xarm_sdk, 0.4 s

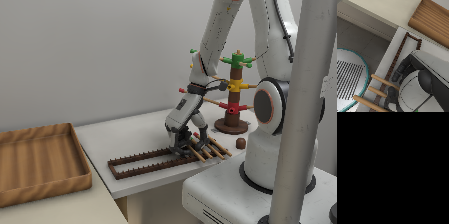R 415 -83 14, -25 -19 -95, 25 93 -26, 5, tips 25 48 155, 25 86 157, 9 62 105, -14 58 94, -30 56 85. Base. Camera -327 658 617, 70 -59 -40, -64 -77 2
arm.set_servo_cartesian([414.6, -82.5, 13.9, -164.7, -10.7, 161.9])
arm.set_gripper_position(31)
arm.move_thumb(24.6, 47.8, 154.8)
arm.move_index(25.2, 86.2, 156.8)
arm.move_middle(9.2, 61.9, 105.1)
arm.move_ring(-14.3, 57.7, 93.6)
arm.move_little(-30.2, 55.5, 84.7)
base.move(0.0, 0.0, 0.0)

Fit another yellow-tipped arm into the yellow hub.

arm.set_servo_cartesian([414.6, -82.4, 14.0, -164.7, -10.6, 161.9])
arm.set_gripper_position(0)
arm.move_thumb(24.6, 51.8, 154.8)
arm.move_index(26.2, 81.2, 156.8)
arm.move_middle(9.1, 62.2, 105.0)
arm.move_ring(-14.4, 57.7, 93.1)
arm.move_little(-29.7, 55.6, 84.9)
base.move(-0.1, 0.0, 0.0)
